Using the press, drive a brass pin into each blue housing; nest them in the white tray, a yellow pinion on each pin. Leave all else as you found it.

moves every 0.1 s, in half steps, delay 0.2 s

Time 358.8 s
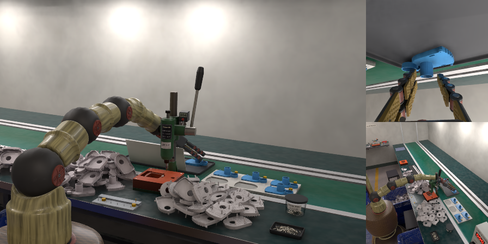C511 R524634734568558545445500584044e444563607

hold
hold
hold
hold
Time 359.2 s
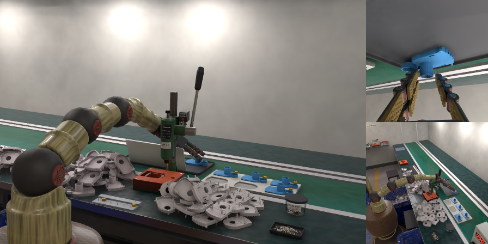C511 R524634734568558545445500584029e444563607

hold
hold
hold
hold
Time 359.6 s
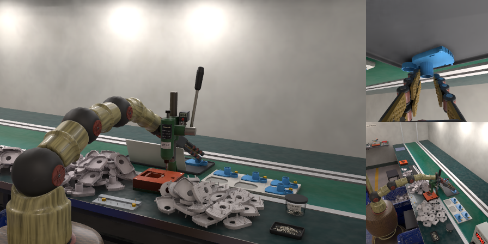C511 R524634734568558545445500584028e444563607

hold
hold
R499496493
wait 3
R499474496
R495448494500498500500
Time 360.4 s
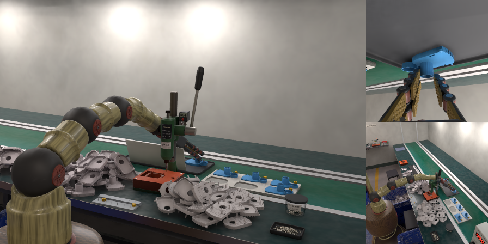C511 R524634734568558545445500584028e444562607

R479416489501494501500
R458406484501488504500
R433406478504480507500
R416420474502474509500
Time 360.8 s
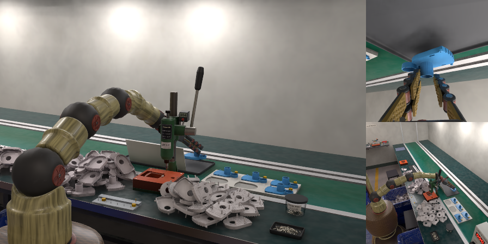C511 R520621733566558548442499581028e442549603

R408430471504470510500
R406432472504468510500
R406432472502468509500
R406432469502470509500
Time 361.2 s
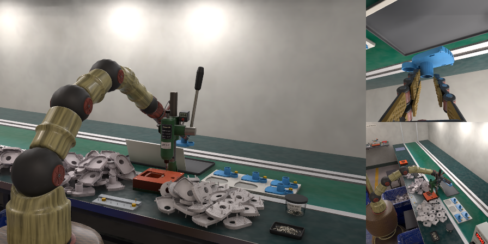C511 R502606728552559562427493568028e437525592

R407438461501470507500
R407442452501472507500
R407446444501474504500
R408450438501474504500
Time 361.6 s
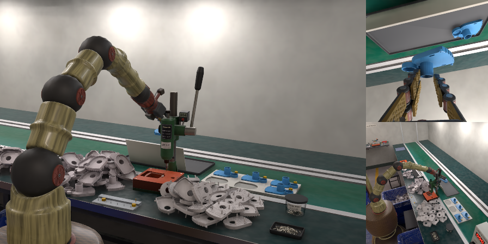C511 R481592720534560573414488550028e432508579

R409458431500476503500
R414466424500480500500
R414474416499482499500
R419478412497484497500
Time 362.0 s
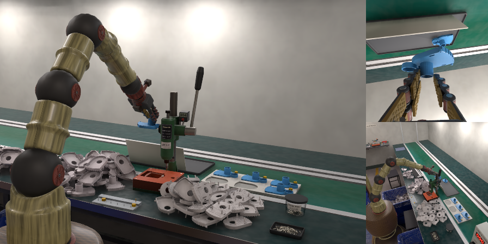C511 R464583706522559578408487536028e426494565

R426484414497488497500
R435492418497490497500
R443494414499492496500
R448492406499492496500
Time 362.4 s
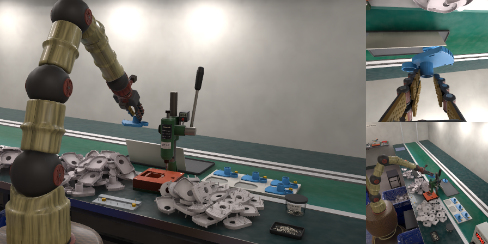C511 R452580692517559579405489529028e420485549

R453490393497492494500
R466490384497494494500
R483496385497496494500
R500500383497500494500
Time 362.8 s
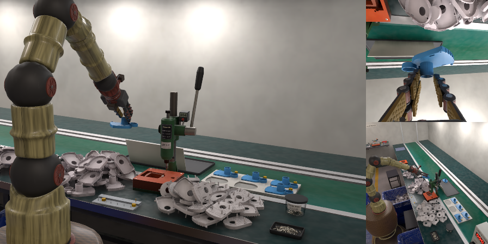C511 R443578672516559579403493524028e415484528

R517500383499504496500
R533502385499508496500
R545504390497510497500
R556504396496514496500
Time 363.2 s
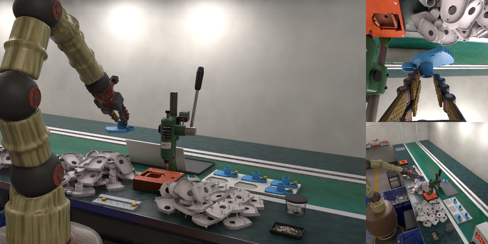C511 R445578648519559579403496526028e411485506

R562504399496516496500
R566504398497518494500
R566508398499520496500
R565516399497520497500
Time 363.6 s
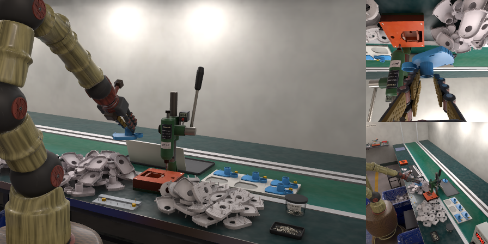C511 R456580628528559576406499535028e406486491

R558538416497516497500
R545568445
R525592483500500497500
R501600518501490499500
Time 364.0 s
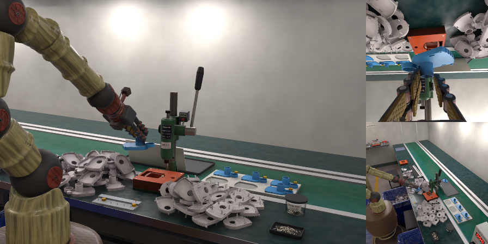C511 R467588612536559572410501544028e400492484

R484598542503484500500
R475598553503482503500
R475596553503484503500
R478594544501486501500e541534577
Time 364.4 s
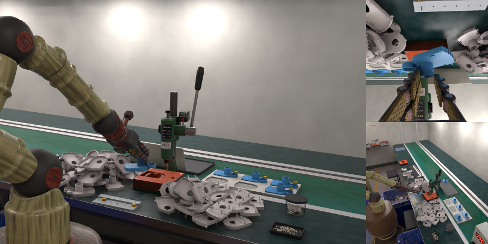C511 R465609619530558576407501536028e404507493

R483588529501490501500e542518581
R494580514503494500500e538510577
R499570501e530514559
R502544496e521510543
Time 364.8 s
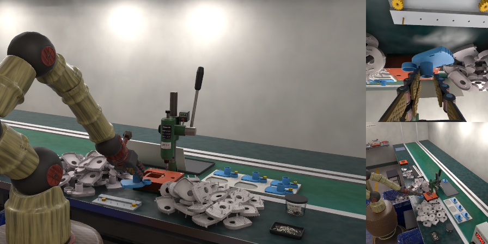C511 R461628626523558578404500529028e412513507

R502526496e514504527
Re508502514
R501500499
hold
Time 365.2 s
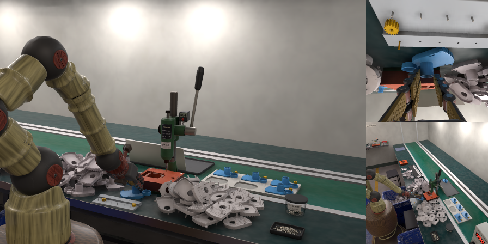C511 R462634626523557579404500529028e415514513

hold
R501498499499500501511
hold
hold
hold
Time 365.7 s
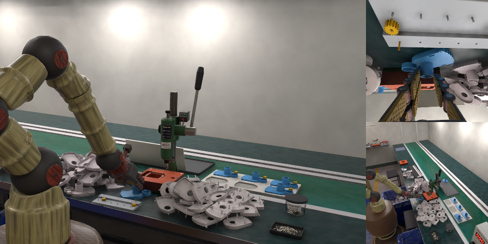C511 R462634626523558578404500528028e415513513

hold
hold
hold
hold
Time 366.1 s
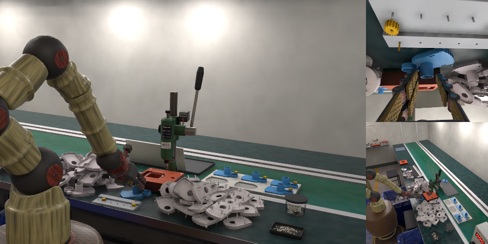C511 R462635626523558578404500528039e415514513

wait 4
R500498500
hold
hold
R501496499
hold
hold
R496484484
R493470471503504503506
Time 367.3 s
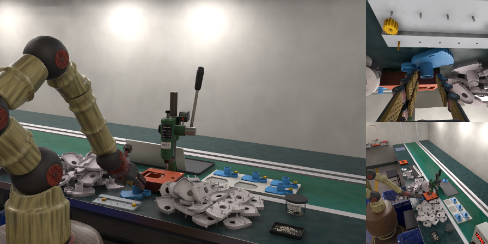C511 R462635626523558578404500528039e415514513

R493462466506516519500
R493468471510528537500
R495482483512536549500
R498494491513540553500
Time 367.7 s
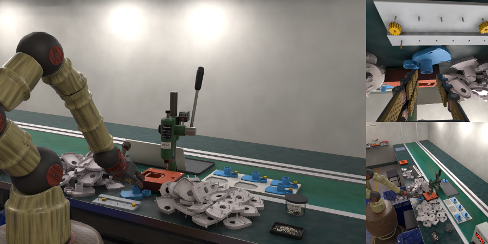C511 R460629621524557578407491535039e413509508

R499498496515542554500
R499496496515542554500
R499496493513542553500
R500496494513544553500
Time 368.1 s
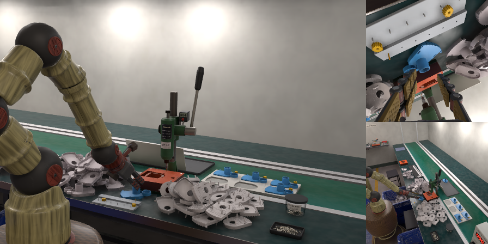C511 R460628619524559577430456556045e414505510

R499496496513544553500
R499496496515542552500
R497496494515542552500
R499498493516544553500
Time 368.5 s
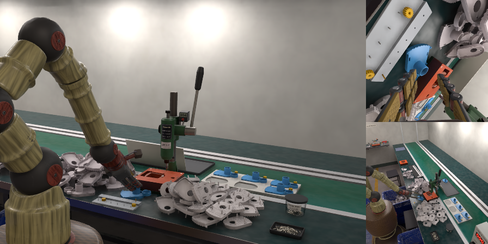C511 R459628619525560576470430565045e414502512

R499496496516544553500
R499496496515544552500
R499496496515544552500
R500496494515544552500
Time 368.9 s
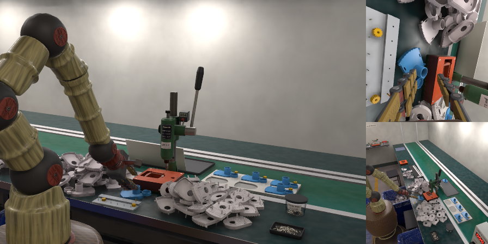C511 R459628618526561575518421558045e415499514

R499498493516544550500
R499496493516544550500
R497496494516544550500
R500494497516544550500
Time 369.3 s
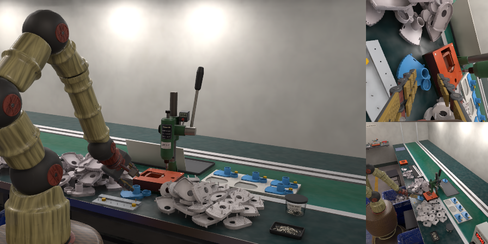C511 R458628617527562574560429537045e416498515

R499498496515544552500
R499496496516546550500
R497496494516546550500
R497496494516544550500
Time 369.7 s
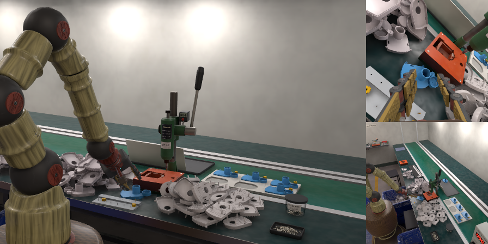C511 R458628617527563572589454507045e416496516

R500496494515540546500
R500498494513536540500
R499498496512528530500
R500496497508520520500
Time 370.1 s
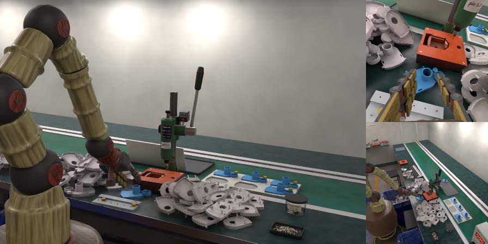C511 R458628616528565571596490472045e416495516

hold
hold
R500498497500500500500
hold
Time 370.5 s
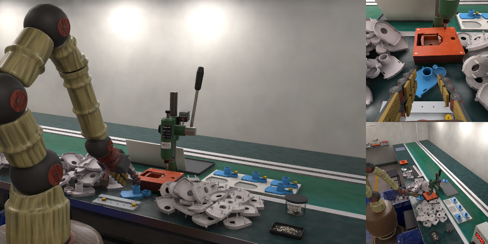C511 R458628616528565571593500464045e416494516

hold
R505508512
R512522525
R516532535
R517532536
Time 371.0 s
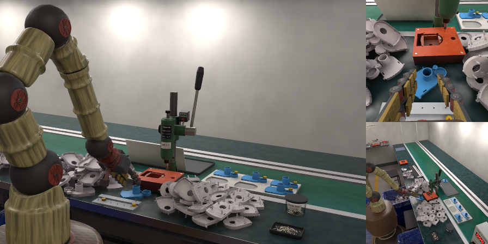C511 R459630618528565571593500463045e418496520

R512526530
R509518522
R505506509
R503500500
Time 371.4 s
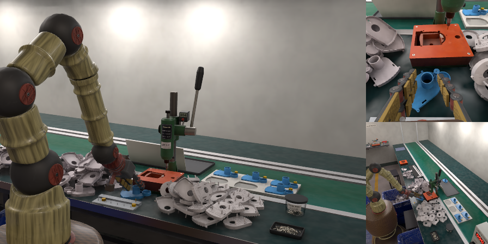C511 R461636625528565571593499463045e421500529

hold
R500496497501502501472
hold
hold
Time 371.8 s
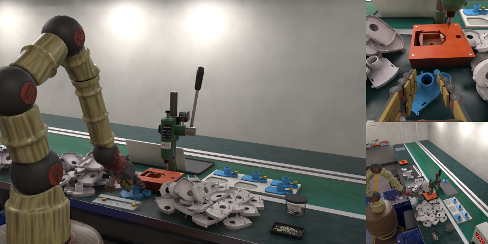C511 R462636625528565571593500463045e422500530

hold
hold
hold
hold
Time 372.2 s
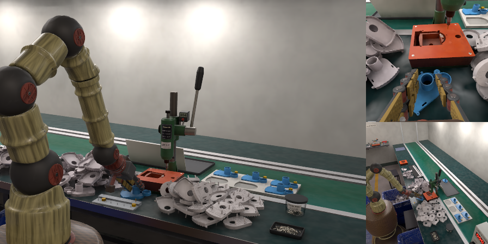C511 R461636625528565571593500463029e422500530

hold
hold
hold
hold
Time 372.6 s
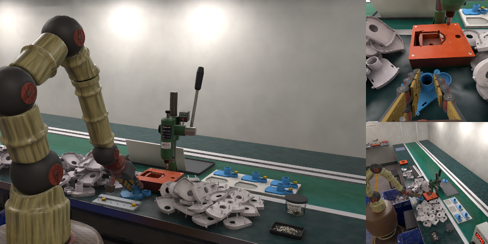C511 R461636625528565571593500463028e422500530

hold
R501474499
R500448497503502497500
R495420488514512495500
R491416476527526494500
R505428470531544498500
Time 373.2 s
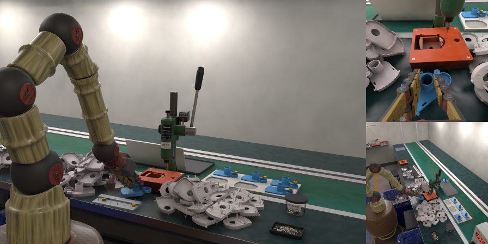C511 R461630625530563571592500462028e418497523

R523450478527556502500
R535472517511556509500
R532484558494550511500
R518492593481538512500
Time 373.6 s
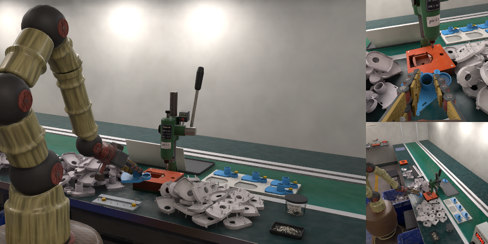C511 R463617621552549569576509436028e414494521

R504498605474526510500e503502612
R507510599477516508500e506522598
R521518581486510505500e509532590
R529522552494506503500
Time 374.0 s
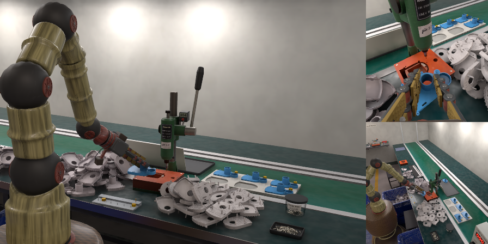C511 R467617640563562547558504418028e415494543

R529520528
R517512506
R507502499
hold
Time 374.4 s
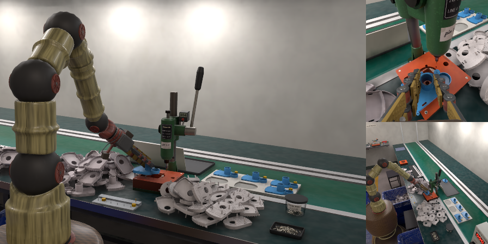C511 R472622650563565541554501416028e417498553

hold
hold
hold
R511502503497500503500
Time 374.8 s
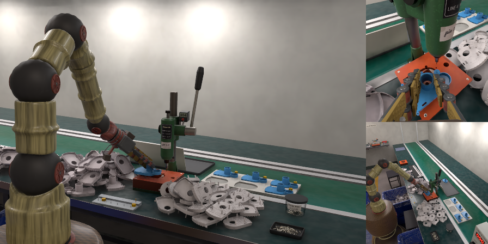C511 R472622650563565542555501416028e417498553

R521508508494500505500
R528510512495500507500
R528510510
R522504509500500503500
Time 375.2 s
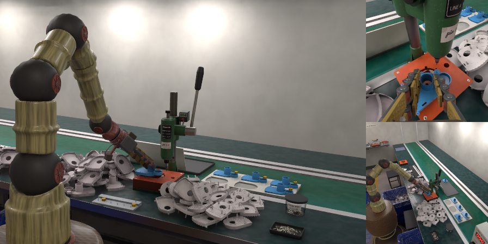C511 R475624652561568540555500416028e420498555

R517502506
R513500505500500500500
R510502502
R506504500503500497500
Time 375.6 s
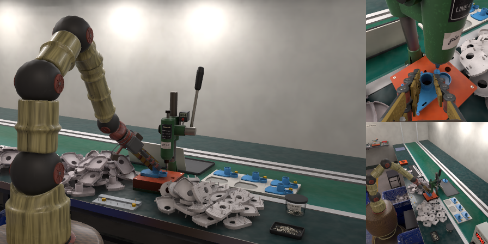C511 R479624654560569540554501416028e422499557

R500504497503500494500
R499506496505500493500
R497506497505500493500
hold
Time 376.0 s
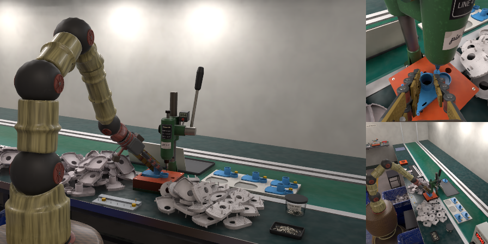C511 R479626654562567541555500416028e421501558

hold
hold
hold
R502498496500500500510
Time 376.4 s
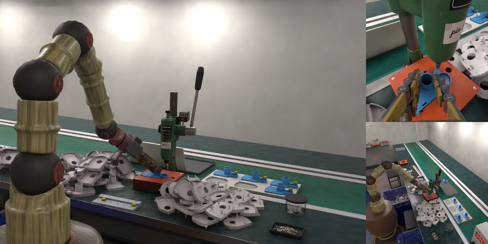C511 R479627654564565542555500416028e421502558

R500498497500500500509
hold
hold
R501496499
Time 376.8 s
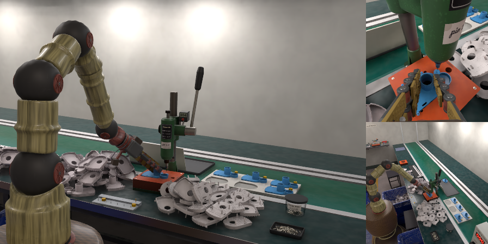C511 R479627654564565542555501416032e421502558

hold
hold
hold
R489484488
R475468479500500500540
